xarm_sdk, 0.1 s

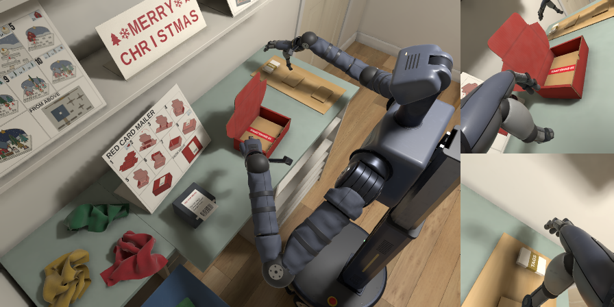R 702 -389 971, 18 -1 -98, 98 -11 18, 96, tips 15 -34 108, 21 127 109, 4 128 111, -12 129 107, -30 123 85. L 438 191 1013, 18 -19 -96, -64 72 -26, 72, tips 15 -4 125, 24 -91 125, 7 -91 125, -10 -40 66, -21 -39 60. Base. Camera 41 852 2033, 37 -48 -79, -79 -61 0
right.set_servo_cartesian([702.5, -389.4, 971.5, 169.6, -0.5, 83.9])
right.set_gripper_position(850)
right.move_thumb(15.1, -34.1, 108.4)
right.move_index(20.8, 127.5, 109.2)
right.move_middle(3.9, 127.7, 110.5)
right.move_ring(-12.4, 128.7, 106.5)
right.move_little(-30.2, 123.1, 85.4)
left.set_servo_cartesian([438.4, 191.1, 1013.2, -164.8, 0.2, -138.5])
left.set_gripper_position(640)
left.move_thumb(14.8, -3.6, 124.7)
left.move_index(24.1, -90.8, 125.0)
left.move_middle(6.8, -91.1, 124.7)
left.move_ring(-9.7, -40.0, 65.9)
left.move_little(-21.4, -39.0, 59.6)
base.move(0.0, 0.0, 0.0)

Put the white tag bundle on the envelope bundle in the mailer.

right.set_servo_cartesian([739.6, -425.9, 969.2, 171.3, -0.1, 81.9])
right.move_thumb(15.2, -34.3, 108.2)
right.move_index(20.8, 127.6, 108.9)
right.move_middle(3.9, 127.8, 110.2)
right.move_ring(-12.4, 129.2, 106.0)
left.set_servo_cartesian([438.4, 191.4, 1013.2, -164.8, 0.1, -138.5])
left.set_gripper_position(644)
left.move_thumb(14.8, -3.3, 124.6)
left.move_index(24.5, -90.6, 124.9)
left.move_middle(6.8, -91.2, 124.7)
left.move_ring(-9.8, -40.0, 65.6)
left.move_little(-21.2, -39.0, 59.6)
